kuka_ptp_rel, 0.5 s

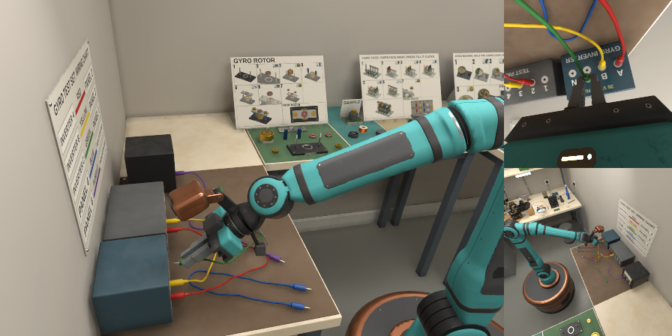R joints 1 -5 122 44 15 -51, 735 24 87, 77 17 -61, -21 98 0, 12. Base. Camera 638 604 663, -4 -86 -51, -100 3 4

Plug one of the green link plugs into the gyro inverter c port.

PTP_REL {A1 0.16, A2 1.21, A3 1.05, A4 7.18, A5 -1.19, A6 -7.63}
GRIP(0.0)
